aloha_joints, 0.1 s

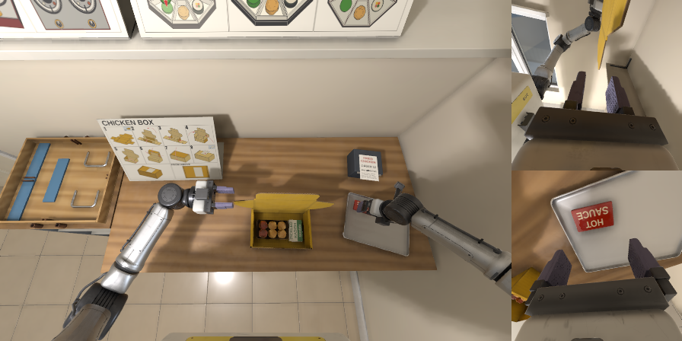R joints 13 67 -55 100 49 -54 59, 349 -451 100, 11 -4 -99, -36 -93 0, 94. L joints 1 27 -25 104 115 -63 92, 365 81 268, -2 -100 1, 100 -2 0, 35. Torso joints 612. Base. Head 0 69. Camera 216 0 885, 36 0 -93, 0 -100 0
[0.016, 0.478, -0.430, 1.811, 1.999, -1.104, 1.609, 0.38, 0.226, 1.177, -0.961, 1.744, 0.857, -0.937, 1.026, 1.00, 0.612, 0.000, 0.000, 0.000, 0.001, 1.201]

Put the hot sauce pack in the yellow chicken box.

[0.017, 0.479, -0.429, 1.811, 2.000, -1.104, 1.609, 0.38, 0.251, 1.111, -0.968, 1.640, 0.865, -0.922, 0.965, 1.00, 0.612, 0.000, 0.000, 0.000, 0.002, 1.200]
